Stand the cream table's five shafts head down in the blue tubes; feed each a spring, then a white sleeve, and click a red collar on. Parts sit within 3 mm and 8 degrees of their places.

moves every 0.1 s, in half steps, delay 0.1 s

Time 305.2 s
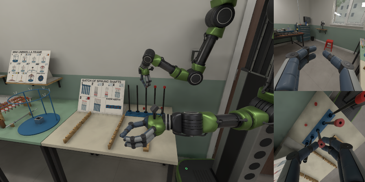C524 R514595490511599499558493419005t500491642i512515646m488511646e597574474 L490582336413508451451503587016t500517646i512484647m488484646e632577366

hold
hold
hold
hold
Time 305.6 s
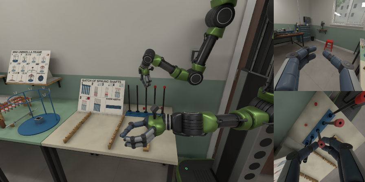C524 R514595490511599499558493419005t500491642i512515646m488511646e597574474 L490582336413508451451503587016t500517646i512484647m488484646e632577366

hold
Rm500476487
Rt500516492i500484494m500485493
Rt500503499i500497499m500497499
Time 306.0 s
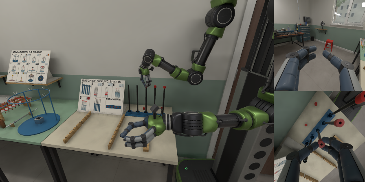C524 R514595490511599499558493419006t500490642i512515646m488511646e597574474 L490582336413508451451503587016t500517646i512484647m488484646e632577366

Rt500499500i500501500m500501500
Rt500498500i500502500m500502500
Rt500497500i500503500m500503500
Rt500494500i500506500m500508500
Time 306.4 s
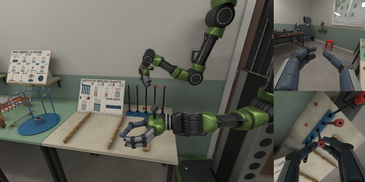C524 R514595490510599499558493419011t500487643i512518647m488514646e597574474 L490582336413508451451503587016t500517646i512484647m488484646e632577366

Rt500487502i500510500m500513500
Rm500512500
Rt500492502i500504500m500507500
Rm500502500
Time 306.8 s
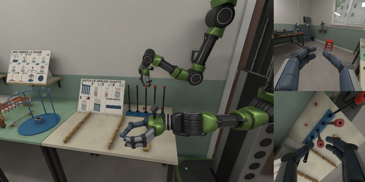C524 R514595490511599499558493419034t500475645i512526647m488526646e597574474 L490582336413508451451503587016t500517646i512484647m488484646e632577366

R503496500t500498501
R503490500
R501480501
R501468501
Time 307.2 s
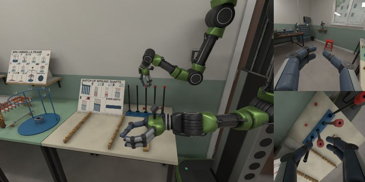C524 R514594490510599499558493419035t500474646i512526647m488526646e597574474 L490582336413508451451503587016t500517646i512484647m488484646e632577366

R500458506500504500500
R497450520500514500500
R494456540499528501500
R491482562499546501500
